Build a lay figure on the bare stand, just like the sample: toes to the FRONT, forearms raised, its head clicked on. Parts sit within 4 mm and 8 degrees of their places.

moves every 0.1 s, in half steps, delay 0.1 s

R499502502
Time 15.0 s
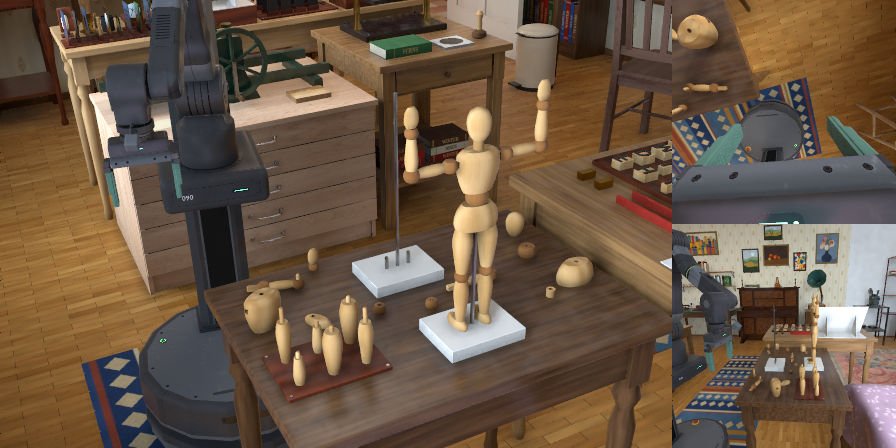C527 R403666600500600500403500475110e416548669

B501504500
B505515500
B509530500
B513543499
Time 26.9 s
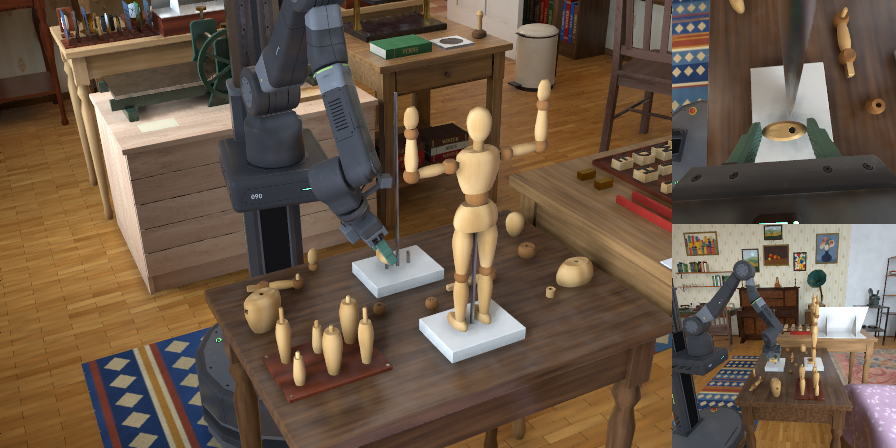C527 R519712616545587521542500409058e489574638

R498510501
R498512501
R499512502
R499512502
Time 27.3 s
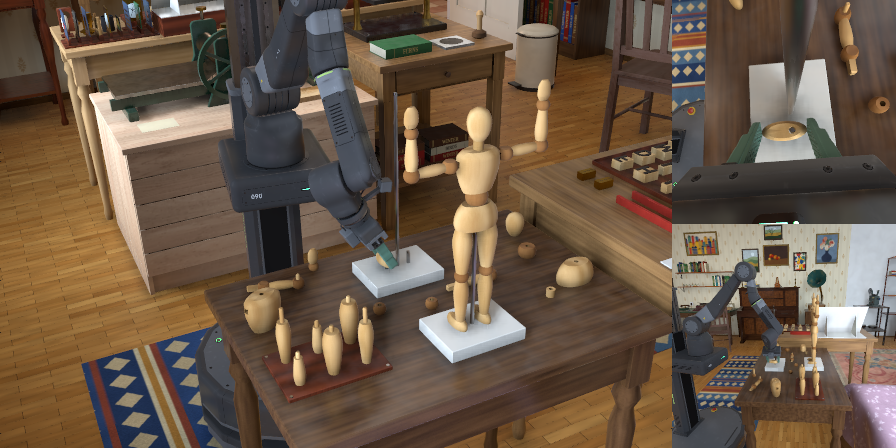C527 R519714616545587521542500409058e490576637

R499512502
R499510502
hold
hold
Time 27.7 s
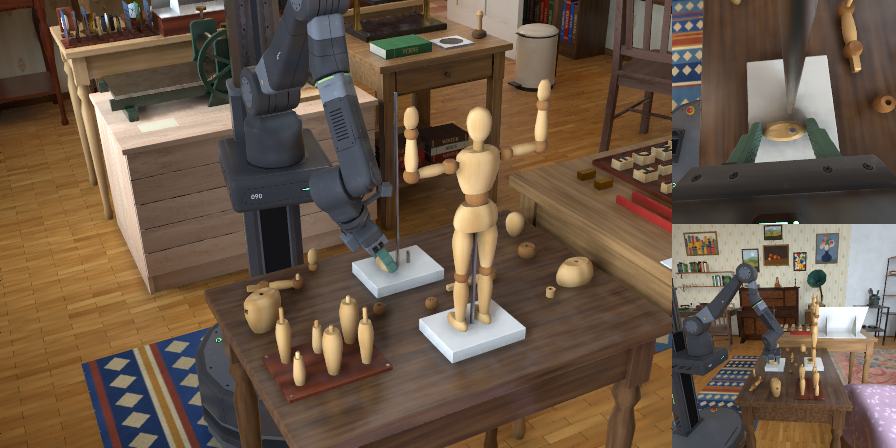C527 R519716616545587521542500409058e490577635

R498502501500500500514
hold
hold
hold
hold
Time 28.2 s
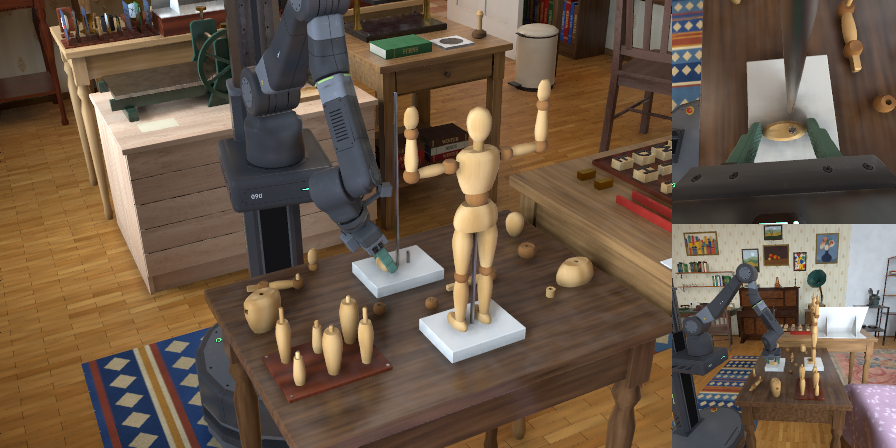C527 R519716616545587521542500409070e490578635

hold
R498498499
R490482497
R482466491
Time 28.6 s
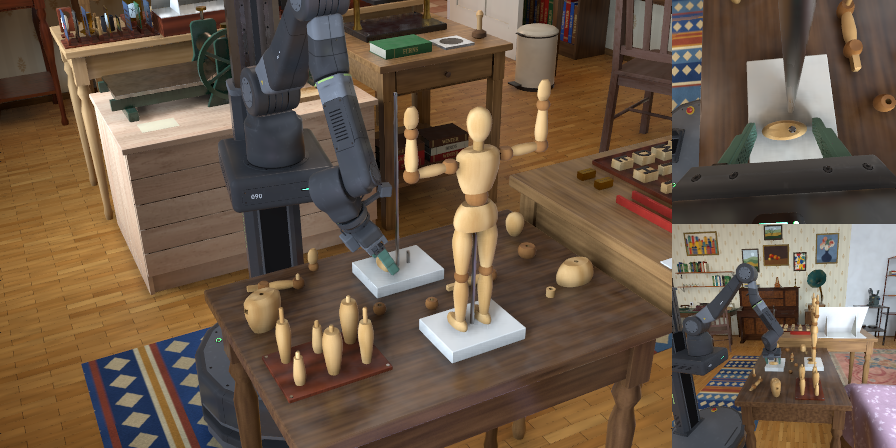C527 R519716616545587521542500409072e490577635

R474456480
R472452467500500500496
R465448440
R461446418500498500487
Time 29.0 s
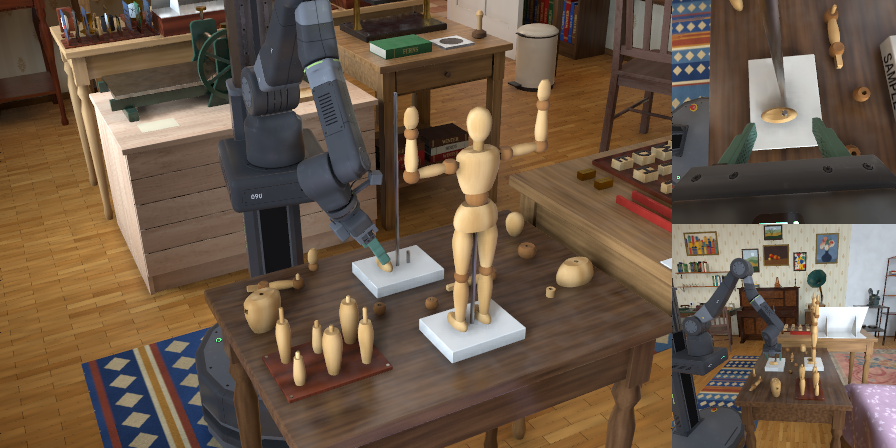C527 R513706610545587521542500409072e485572638

R457446401
R458448392500498500478
R458452391500496500500
R458456391
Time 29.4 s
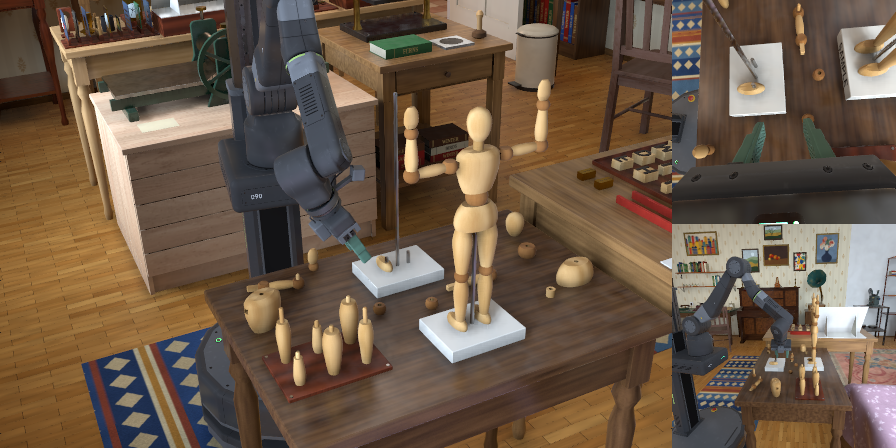C527 R504694588545587522544500410049e476571636

R461460389500498500500
R466468391500498500500
R476484393500496500500
R485500398
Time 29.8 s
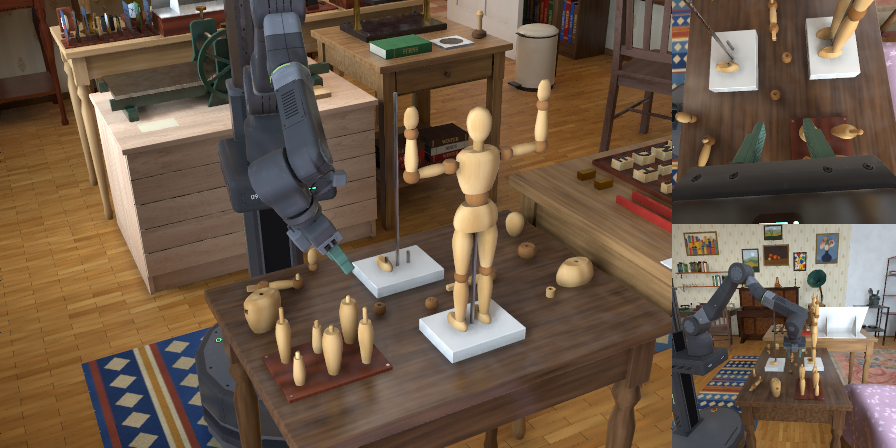C527 R496686564544587523546501411049e471579628

R500518404498498499500
R512532412498496499500
R524548428
R530558446
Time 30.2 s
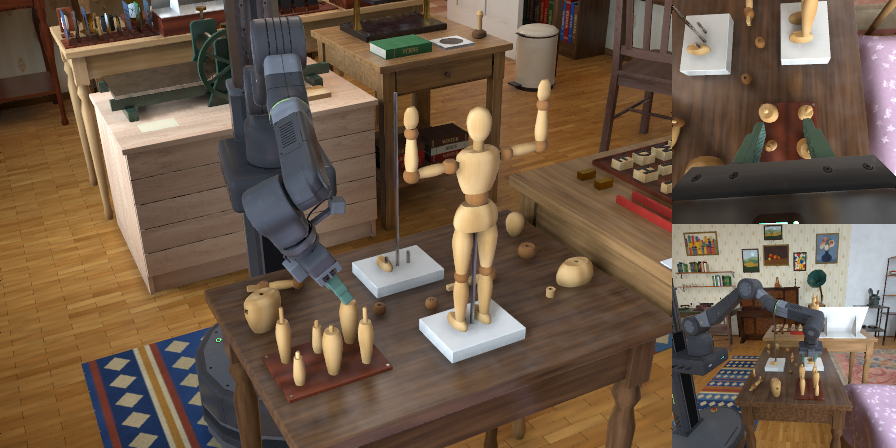C527 R497690543543587525548501413049e471597615

R529554471499500498500
R525542492
R513524504
hold
